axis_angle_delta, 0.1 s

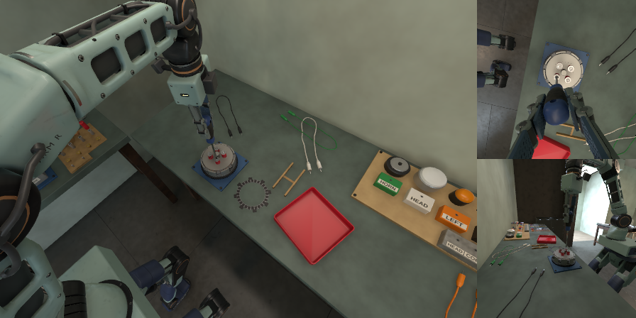R 519 95 253, 0 1 -100, 86 51 0, 31. Base. Camera 316 -253 689, 35 41 -84, 66 -75 -9

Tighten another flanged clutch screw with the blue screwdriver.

position: 0.0 0.1 -0.3; rotation: 0.00 0.02 -1.00 29.0; gripper: 2.3
base: 0.0 0.0 0.0
